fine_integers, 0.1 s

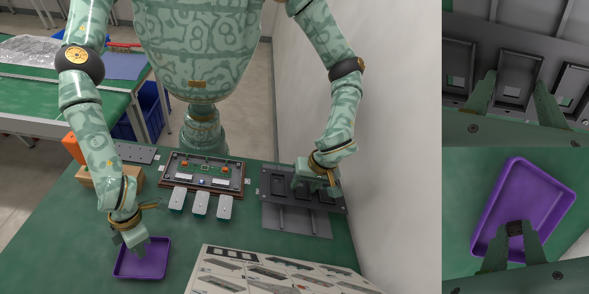R 605 -118 42, 30 6 -95, 71 65 27, 19. L 418 355 82, -1 0 -100, -13 -99 0, 48. Base. Camera 736 70 636, -64 3 -76, -2 100 5
60476,-11798,4164,11839,26218,2636,1879,41831,35465,8162,31311,-2082,-147,4815,0,0,0

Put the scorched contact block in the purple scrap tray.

60494,-11853,2814,11822,26167,2645,6,41807,35454,8230,31300,-2057,-127,3816,-6,0,-3
